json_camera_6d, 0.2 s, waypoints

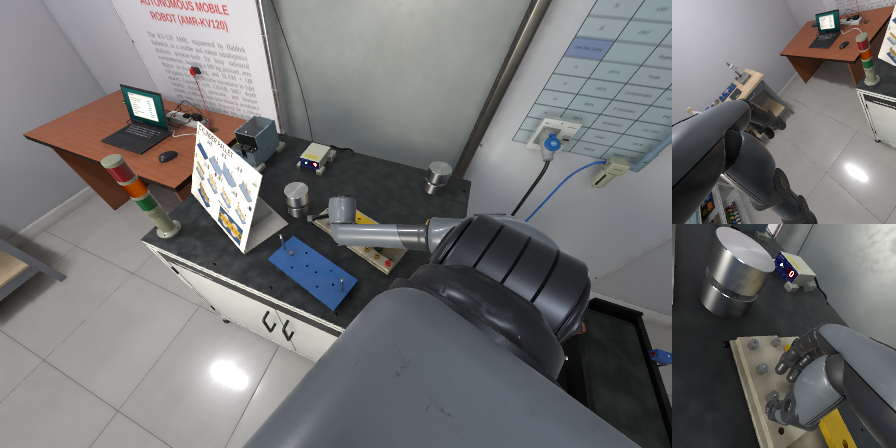R -2 -4 902, 0 61 79, -2 -79 61, 32, tips 17 22 123, 26 71 125, 6 71 124, -13 40 67. L -544 157 28, 0 63 78, 73 53 -43, 96, tips 17 13 122, 29 -106 123, 6 -107 125, -18 -107 121. Base. Head -47 51. Camera 755, 0 -63 -78
{"right": {"position": [-0.002, -0.004, 0.902], "rotation": [-1.000, 0.014, -0.013, -0.019, -0.792, 0.610], "gripper": 0.032, "thumb": [0.017, 0.022, 0.123], "index": [0.026, 0.071, 0.125], "middle": [0.006, 0.071, 0.124], "ring": [-0.013, 0.040, 0.067]}, "left": {"position": [-0.544, 0.157, 0.028], "rotation": [0.682, -0.568, 0.460, 0.731, 0.531, -0.429], "gripper": 0.096, "thumb": [0.017, 0.013, 0.122], "index": [0.029, -0.106, 0.123], "middle": [0.006, -0.107, 0.125], "ring": [-0.018, -0.107, 0.121]}, "base": [0.000, 0.000, 0.000], "head": [-0.820, 0.891]}

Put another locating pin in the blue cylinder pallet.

{"right": {"position": [0.000, 0.005, 0.911], "rotation": [-1.000, 0.014, -0.013, -0.019, -0.792, 0.610], "gripper": 0.023, "thumb": [0.017, 0.027, 0.123], "index": [0.026, 0.066, 0.125], "middle": [0.006, 0.067, 0.124], "ring": [-0.013, 0.040, 0.067]}, "left": {"position": [-0.544, 0.157, 0.029], "rotation": [0.682, -0.568, 0.460, 0.731, 0.531, -0.429], "gripper": 0.096, "thumb": [0.017, 0.013, 0.122], "index": [0.029, -0.106, 0.123], "middle": [0.006, -0.107, 0.125], "ring": [-0.018, -0.107, 0.121]}, "base": [0.000, 0.000, 0.000], "head": [-0.821, 0.889]}
